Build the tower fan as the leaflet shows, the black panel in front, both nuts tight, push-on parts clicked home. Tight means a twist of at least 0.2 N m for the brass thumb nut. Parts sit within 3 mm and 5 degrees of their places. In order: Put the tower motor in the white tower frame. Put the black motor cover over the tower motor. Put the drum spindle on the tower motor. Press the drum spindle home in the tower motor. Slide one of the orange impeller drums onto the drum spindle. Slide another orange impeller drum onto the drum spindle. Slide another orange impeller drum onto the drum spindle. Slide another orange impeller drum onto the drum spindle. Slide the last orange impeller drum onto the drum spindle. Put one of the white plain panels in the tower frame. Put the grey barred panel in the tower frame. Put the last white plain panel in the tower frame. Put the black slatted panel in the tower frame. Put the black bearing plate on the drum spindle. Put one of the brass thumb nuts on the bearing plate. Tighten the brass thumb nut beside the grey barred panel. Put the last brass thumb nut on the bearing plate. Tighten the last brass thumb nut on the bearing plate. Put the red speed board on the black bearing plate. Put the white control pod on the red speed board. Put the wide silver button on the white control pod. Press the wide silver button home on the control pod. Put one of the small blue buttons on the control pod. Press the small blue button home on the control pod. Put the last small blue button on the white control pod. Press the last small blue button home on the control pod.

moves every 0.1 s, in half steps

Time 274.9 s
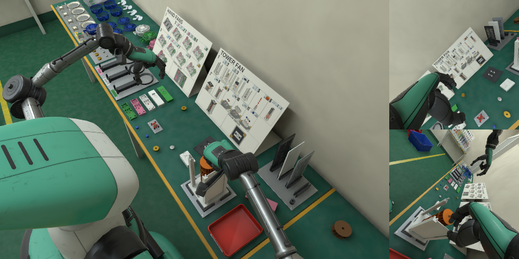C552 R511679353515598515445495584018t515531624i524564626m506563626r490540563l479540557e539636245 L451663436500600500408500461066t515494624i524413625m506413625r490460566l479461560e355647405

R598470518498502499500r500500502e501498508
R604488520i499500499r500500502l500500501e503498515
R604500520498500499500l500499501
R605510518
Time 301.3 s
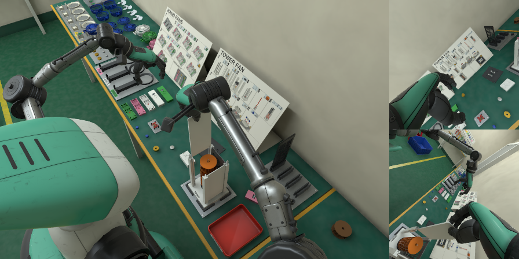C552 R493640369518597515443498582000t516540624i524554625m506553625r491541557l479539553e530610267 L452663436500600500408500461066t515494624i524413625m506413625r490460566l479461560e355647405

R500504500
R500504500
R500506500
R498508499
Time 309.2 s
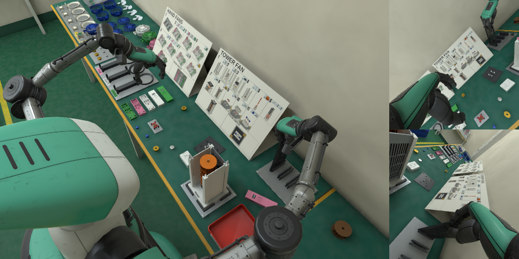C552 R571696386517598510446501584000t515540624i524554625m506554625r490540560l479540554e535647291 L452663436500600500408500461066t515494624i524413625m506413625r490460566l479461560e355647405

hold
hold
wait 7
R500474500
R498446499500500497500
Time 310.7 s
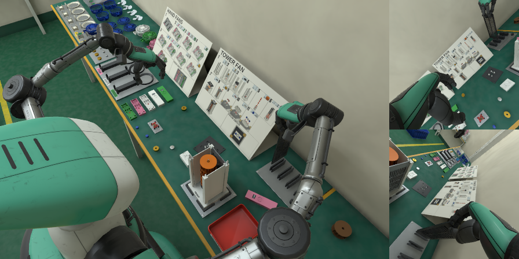C552 R566674383519598509447502585000t516540624i524554625m506554625r490540559l479540553e536636287 L451663436500600500408500461066t515494624i524413625m506413625r490460566l479461560e355647405

R458406478500506500500
R453410481500512500500
R445420487500522500500
R441428492501530498500
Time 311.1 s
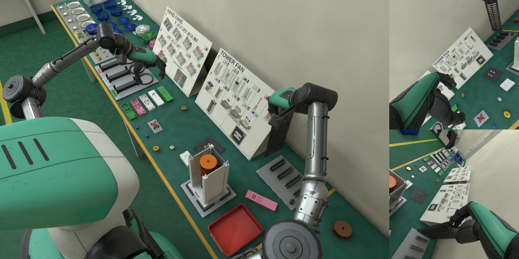C552 R556656379521598508458502591000t516540624i524554625m506554625r490540559l479540553e536626278 L452663436500600500408500461066t515494624i524413625m506413625r490460566l479461560e355647405

R441442495503534500500e488450468
R444452497503534500500e482450474
R448458500501536498500e477450483
R449460501501536498500e473450488
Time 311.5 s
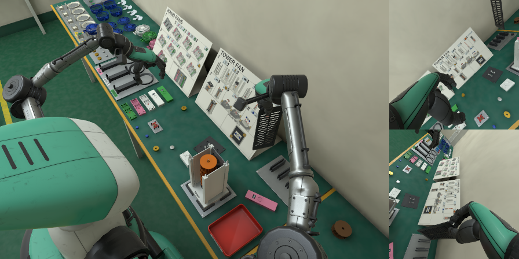C552 R544646379523597503483501599000t516540624i524554625m506554625r490540559l479540553e532615272 L452663436500600500408500461066t515494624i524413625m506413625r490460566l479461560e355647405

R448462500503536500500
R449460498503536500500
R447462497501536498500
R446466496501536498500
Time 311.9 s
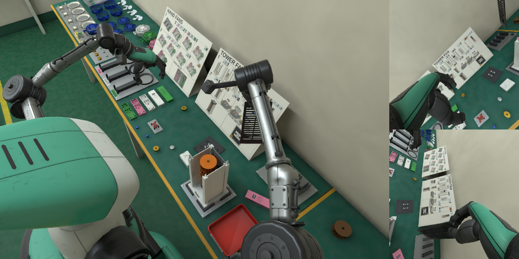C552 R533637378525597499510499600000t516540624i524554625m506554625r490540559l479540553e525605271 L452663436500600500408500461066t515494624i524413625m506413625r490460566l479461560e355647405

R446470493501536498500e456452502
R447474489501536498500
R445476487501536498500
R445482485501534498500
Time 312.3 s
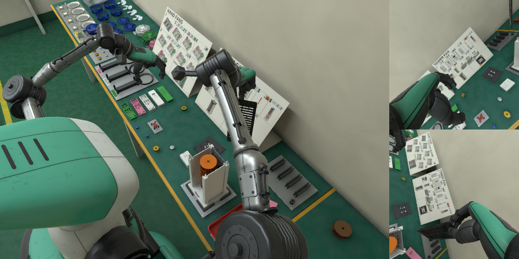C552 R521632376525597494536497593000t516540624i524554625m506554625r490540559l479540553e516596272 L451663436500600500408500461066t515494624i524413625m506413625r490460566l479461560e355647405

R445486482501534498500e474482512
R443490478501536498500e487494518
R445494475501536498500e492498522
R445496472501536498500e485494521
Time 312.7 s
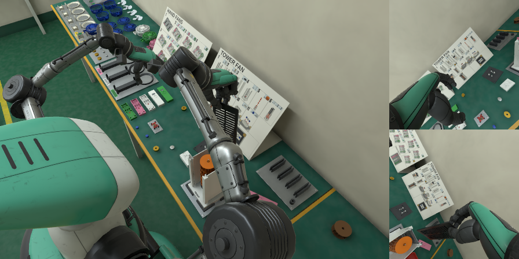C552 R509630371524596489559494580000t516540624i524554625m506554625r490540559l479540553e512593275 L452663436500600500408500461066t515494624i524413625m506413625r490460566l479461560e355647405

R442500472501536498500e482494524
R442498472501536498500e476490525
R442500469500536497500
R444504470498534499500
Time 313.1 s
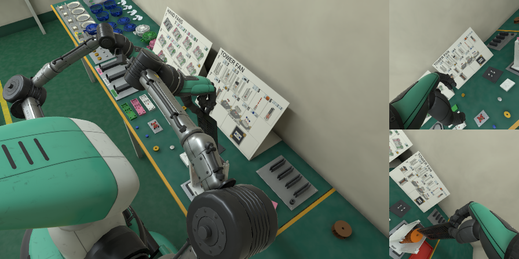C552 R497630364522596485578492562000t516540624i524554625m506554625r490540559l479540553e507590279 L452663436500600500408500461066t515494624i524413625m506413625r490460566l479461560e355647405

R457516477500528500500
R472524484500518500500
R487518491500510500500
hold
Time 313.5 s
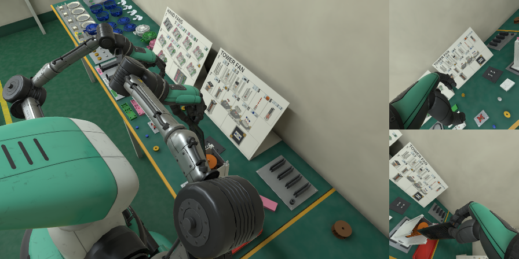C552 R491634361521596483585491552000t516540624i524554625m506554625r490540559l479540553e502589281 L451663436500600500408500461066t515494624i524413625m506413625r490460566l479461560e355647405

R500500500499500502500
hold
hold
hold
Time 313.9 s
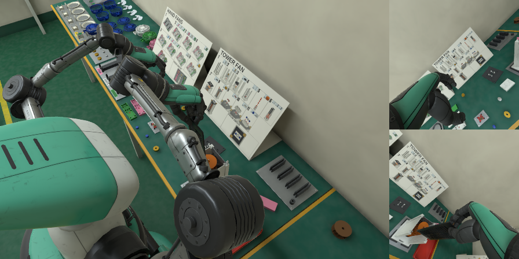C552 R491634361520596482585492552000t516540624i524554625m506554625r490540559l479540553e502589282 L451663436500600500408500461066t515494624i524413625m506413625r490460566l479461560e355647405

hold
R501506498500496506500
R503512497501494511500
R503518497501496508500
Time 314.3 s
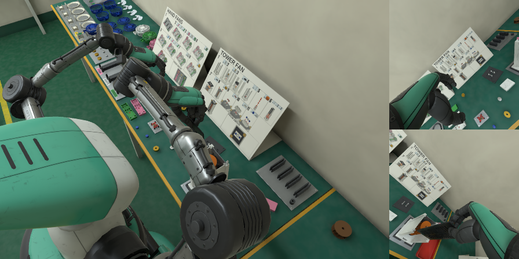C552 R492636361516597483584496554000t516540624i524554625m506554625r490540559l479540553e505590281 L451663436500600500408500461066t515494624i524413625m506413625r490460566l479461560e355647405

R503522497
R498516499
hold
hold
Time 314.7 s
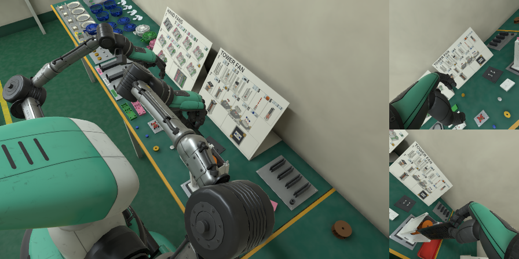C552 R492639361516597483584496554000t516540624i524554625m506554625r490540559l479540553e506590281 L451663437500600500408500461066t515494624i524413625m506413625r490460566l479461560e355647405

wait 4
R500500500
R500500503
R500502503
R499504502
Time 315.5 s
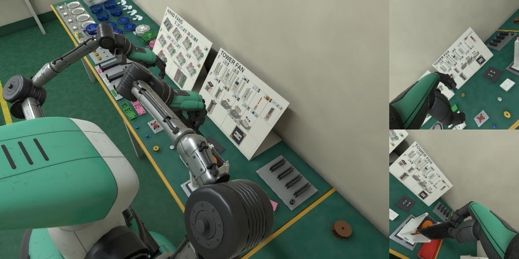C552 R492639361516597483584496554000t516540624i524554625m506554625r490540559l479540553e506591281 L451663436500600500408500461066t515494624i524413625m506413625r490460566l479461560e355647405

R500504500
R500504500e498498496
R500506500e498498496
R498508499e500500497
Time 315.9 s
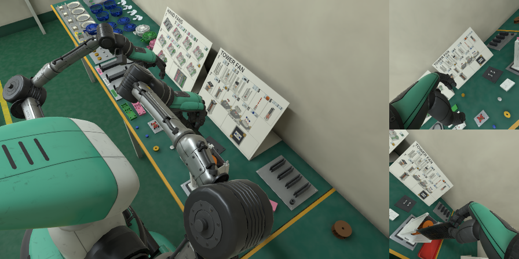C552 R492640361516597483584496554000t516540624i524554625m506554625r490540559l479540553e506590281 L451663436500600500408500461066t515494624i524413625m506413625r490460566l479461560e355647405

R500510500e501500498
R500510500
R500508500
hold
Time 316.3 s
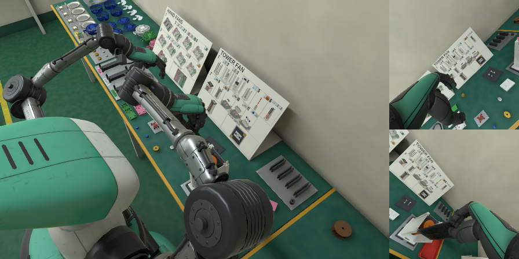C552 R492642361516597483584496554000t516540624i524554625m506554625r490540559l479540553e506591281 L451663436500600500408500461066t515494624i524413625m506413625r490460566l479461560e355647405

hold
hold
R500526497502500501500
R501554496
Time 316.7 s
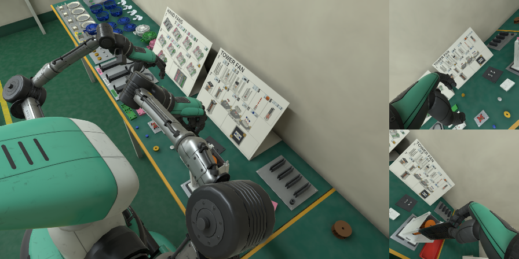C552 R491646361515597484584496554000t516540624i524554625m506554625r490540559l479540553e506591281 L451663436500600500408500461066t515494624i524413625m506413625r490460566l479461560e355647405

R503570497
R503572500
R500578500e506512518
R498582499502502501500e503512521
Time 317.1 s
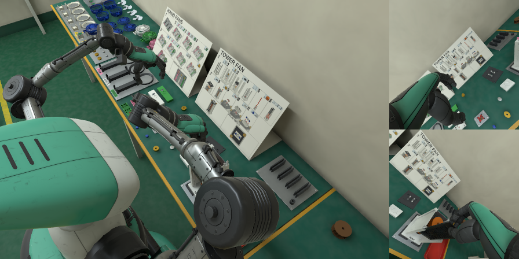C552 R492663361515597484584496554000t516540624i524554625m506554625r490540559l479540553e509594285 L452663436500600500408500461066t515494624i524413625m506413625r490460566l479461560e355647405

R498584499e506516526
R500584500e505518531
R500582500e503520534
R500576500e503520531
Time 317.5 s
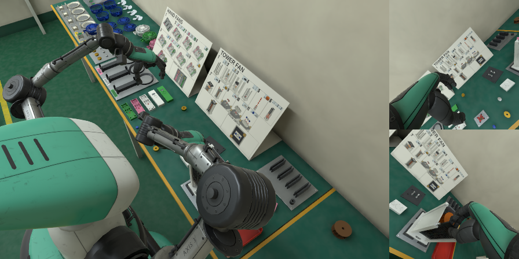C552 R492681361515598484584496554000t516540624i524554625m506554625r490540559l479540553e510598291 L452663436500600500408500461066t515494624i524413625m506413625r490460566l479461560e355647405

R500560500
R498542499
R498520499
hold
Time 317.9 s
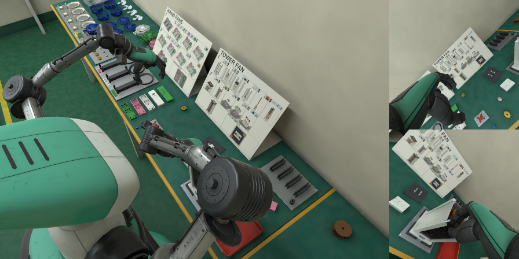C552 R492689361515598484584496554000t516540624i524554625m506554625r490540559l479540553e510601296 L451663436500600500408500461066t515494624i524413625m506413625r490460566l479461560e355647405

R500500500
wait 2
Lt501502501i499497501m500505499
Lt500508501i496491501m499521490
Lt500514499i493486499m499536472
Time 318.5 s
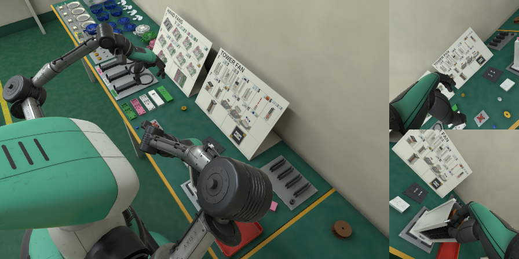C552 R492689361515598484584496554000t515540624i524554625m506554625r490540559l479540553e510601296 L451663436500600500408500461067t515499625i521406626m505429618r490460566l479461560e355647405

Lt500515498i493486498m500534460
Lm503519463
Lm502506479
Lm500501491
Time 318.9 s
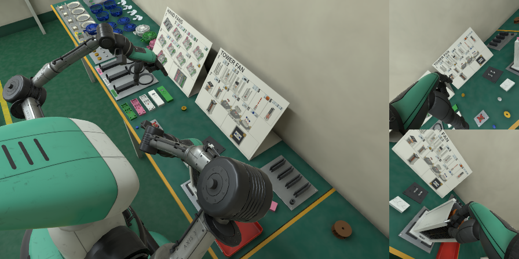C552 R492689361515598484584496554000t515540624i524554625m506554625r490540559l479540553e510601296 L451663436500600500408500461072t515512623i516395624m507456576r490460566l479461560e355647405

hold
hold
R500498500t503516494i498492497m499493497 L519522493500512500500t500499500i499504501
Rt501507498i499496499m500497499 L537544484500522500500t500494502i499512502
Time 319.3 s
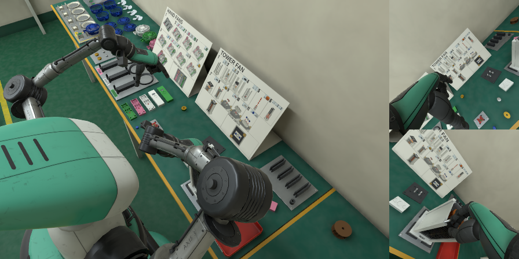C552 R492689361515598484584496554000t516540624i524554625m506554625r490540559l479540553e510601296 L454667435500600500406500467069t515511623i515397624m506456574r490460566l479461560e356647405

R500496500t500499500i500501500m501500500 L549560479500530500500t500489501i500517497
Rt500499500m500501500 L556566477501536498500t500486500i500513494
R500494500t500499500i500502500m500502500 L558570475501538498500t500489497i500511487
R500488500t500499500i500502500m500502500 L555570476500536500500t500491493i501510486e537506521
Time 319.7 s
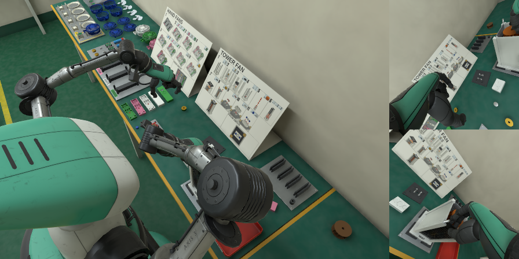C552 R492688361515598484584496554003t515538624i524556625m506556625r490540559l479540553e510601295 L466681430499600500400499492043t515495623i515418615m506456574r490460566l479461560e362650409

R503468497t500497500i500504500m500504500 L555568476500536500500t500489486i500504493
R509454492500498500500t500492500i500507500m500507500r500500502l500500502 L556564477501536498500t501490485i501503495
R535456472502496501500l500500503 L556568474500538497500t500496492
R561466450502496504500i500504500m500504500r500501504l500499503e541492409 L556566474498538499500t500499498i500499500
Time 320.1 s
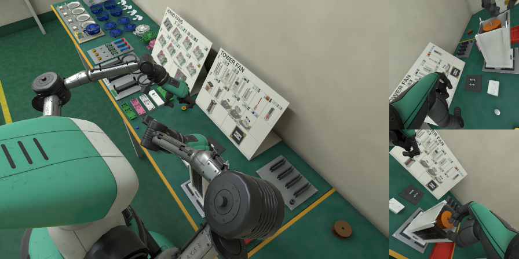C552 R497679357514598485583496555017t515531624i524563625m506563625r490540561l478540555e513599288 L478696425500600499402500520031t516485608i516423607m506456574r490460566l479461560e372652414

R577474437503496505500r500500504l500500503e548502391 L556566474500536500500t500497499i500503499m500500499r500499499l500499499
R581480435505494504500i499501500r500501503l500500502e547514383 L556566474501536498500t500498498i500501500m500501500l500499500
R580482434505494504500r500500502l500500502e543526379 L555566476501536498500t500498499i500502499
R578482435503494505500r500500502e546550379 L555568476501536498500t500500499i500499500
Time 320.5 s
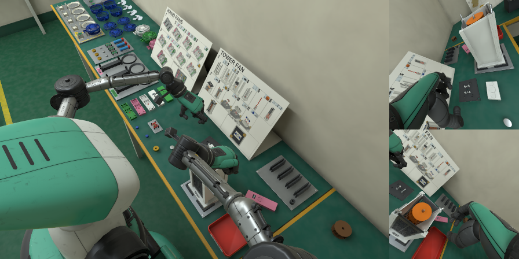C552 R514675343511599489581498559019t515530624i523564625m506564625r490540565l478540558e523601263 L490710420500600500411500546027t516483607i516424607m506457574r491459566l479460560e387658417

R580480437505494504500e541568380 L556568474501536498500
R581484435505496504500l501500501e529576383 L556570474500538500500
R581484435505496504500e518588389 L558570475500536500500
R580482434502494504500l500499501 L553570477501534498500
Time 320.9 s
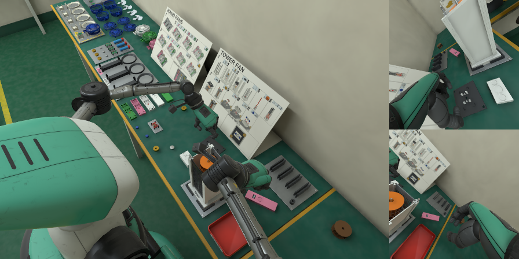C552 R531671329507599493579499562019t515530624i523564625m506564625r490540566l479540559e530618237 L502726415500600499427500568028t516483607i516423607m506457574r491459566l479460560e405666416

R580482434502494504500 L536564483501524498500
R580482437505496504500 L518552491501512498500
R577482437505496504500 L505530497
R579480436505494504500
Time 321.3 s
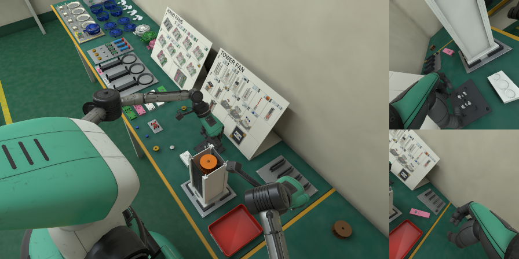C552 R548668316504600496576500565019t515530624i523564625m506564625r490540566l478539560e527635219 L506735413500600500433501575028t516483607i516423607m506457574r491459566l479460560e414671413

R580482434503494503500
R577484437503496503500 L499500502
R568484448503496503500
R555486457503496503500
